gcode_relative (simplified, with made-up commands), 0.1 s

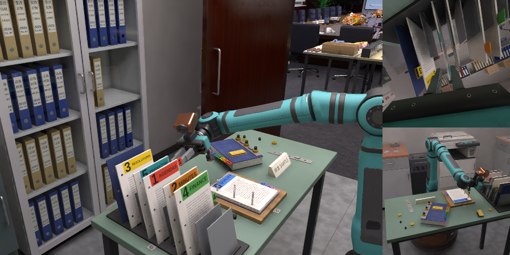R 540 441 178, -30 92 -25, -94 -24 24, 22. Base. Camera -248 1011 695, 72 -58 -38, -62 -78 0

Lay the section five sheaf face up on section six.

G91 G1 X-2.3 Y9.8 Z-1.9
